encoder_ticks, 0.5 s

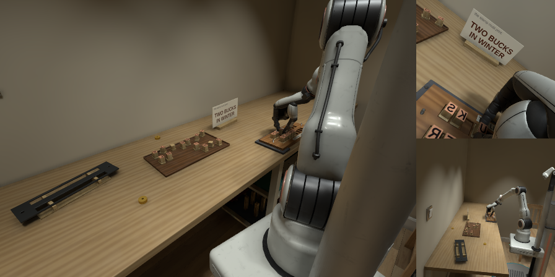R joints 59 23 97 29 62 -110, 476 -429 844, 2 0 -100, 99 14 2, 3, tips 22 48 176, 23 83 177, 10 64 89, -14 61 79, -31 59 72. Torso joints 376. Base. Camera -101 355 1264, 75 -48 -46, -54 -84 -2
2719,2309,3157,2376,2751,793,3,22,48,176,23,83,177,10,64,89,-14,61,79,-31,59,72,376,0,0,2048

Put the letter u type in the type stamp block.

2719,2308,3156,2375,2753,794,9,21,44,176,22,86,178,9,63,89,-15,61,79,-30,59,73,376,0,0,2048
